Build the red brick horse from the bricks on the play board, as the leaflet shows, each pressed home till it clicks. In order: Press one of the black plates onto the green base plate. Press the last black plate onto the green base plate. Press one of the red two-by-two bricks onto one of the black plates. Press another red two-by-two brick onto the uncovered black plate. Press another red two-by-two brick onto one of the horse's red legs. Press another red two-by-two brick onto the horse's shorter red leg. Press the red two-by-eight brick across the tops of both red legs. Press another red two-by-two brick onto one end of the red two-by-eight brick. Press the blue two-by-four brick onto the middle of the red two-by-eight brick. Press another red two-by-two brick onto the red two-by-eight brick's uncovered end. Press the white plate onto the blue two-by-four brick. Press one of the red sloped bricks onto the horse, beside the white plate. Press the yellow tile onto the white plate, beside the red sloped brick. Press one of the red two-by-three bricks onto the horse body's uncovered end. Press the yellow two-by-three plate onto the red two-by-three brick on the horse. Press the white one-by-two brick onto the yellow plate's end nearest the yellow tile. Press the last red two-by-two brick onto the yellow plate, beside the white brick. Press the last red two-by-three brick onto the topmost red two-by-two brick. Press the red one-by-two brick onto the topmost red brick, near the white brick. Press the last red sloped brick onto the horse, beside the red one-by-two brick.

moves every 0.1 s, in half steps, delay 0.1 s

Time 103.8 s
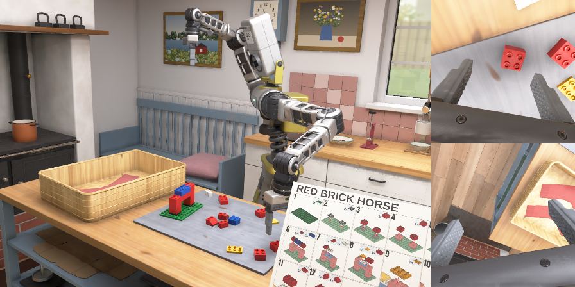C514 R475523714500600500506500400110e526492759 L558640530500600500410500457076e601560583

L502508498
hold
L500500500
L500502500
L500518500
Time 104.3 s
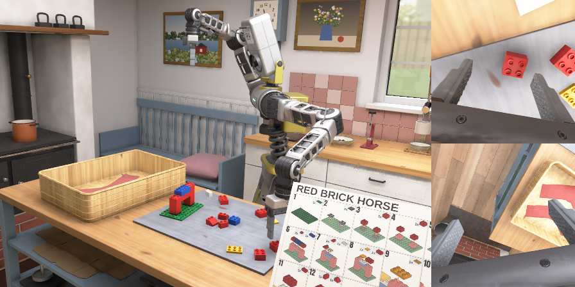C514 R474523714500600500506500400110e526492759 L558641530500600500410500457076e601560583

L498538500
L498544498
L500538498
L500524500
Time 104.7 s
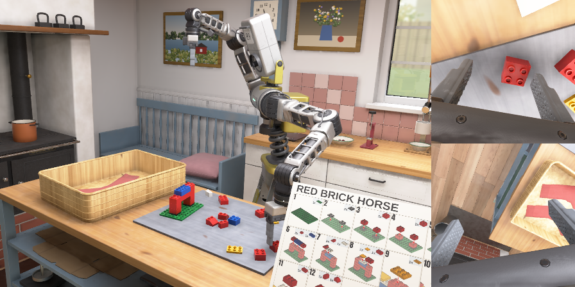C514 R474523714500600500506500400110e526492759 L558648530500600500410500457076e598562581

hold
hold
L502500500
hold
hold
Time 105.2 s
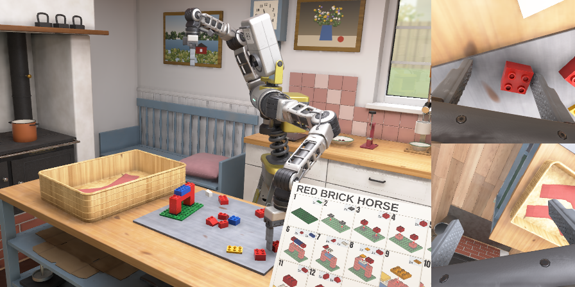C514 R475523714500600500506500400110e526492759 L558650530500600500410500457076e597563581

L500500500500500498460
L500500500500500498460
L500500500500500500460
L500500500500500500464
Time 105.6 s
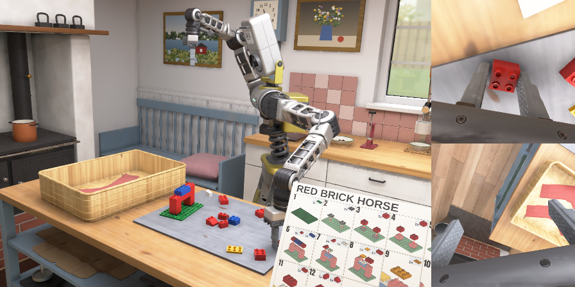C514 R474523714500600500506500400110e526492759 L558650530501600500410500457030e597562581

hold
L500500500
L500490500
L500468502
L486454510500504502500
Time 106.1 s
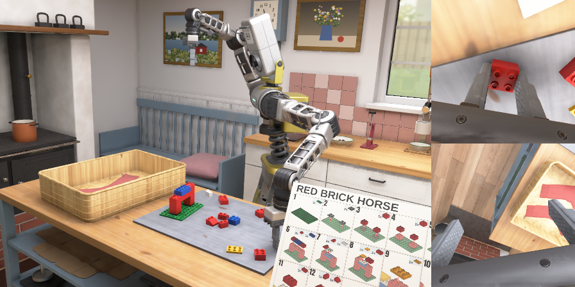C514 R474523714500600500506500400110e526492759 L558648530501600500410501457030e598562581

L451458529500512500500
L423466546500520500500
L409474554500526500500e480500492
L409478556502528500500
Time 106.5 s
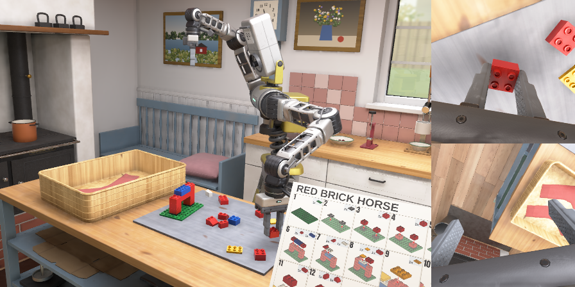C514 R474523714500600500506500400110e526492759 L544639538500600499405500470030e597560581

L407478556502528500500
L409480556500528500500
L409480556500528500500
L409480556500528500500
